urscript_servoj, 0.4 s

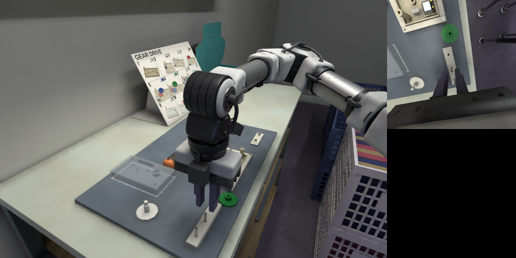R joints 43 101 -80 128 -75 91 -6, 577 141 76, 0 0 -100, -100 -4 0, 17. Torso joints 550. Camera 422 442 418, 46 -75 -47, -85 -52 0
servoj([0.7531, 1.7639, -1.3978, 2.2423, -1.3122, 1.5869, -0.1032])
rq_move(214)
set_torso([0.550])

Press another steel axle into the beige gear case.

servoj([0.7541, 1.7611, -1.4008, 2.2437, -1.3163, 1.5839, -0.1040])
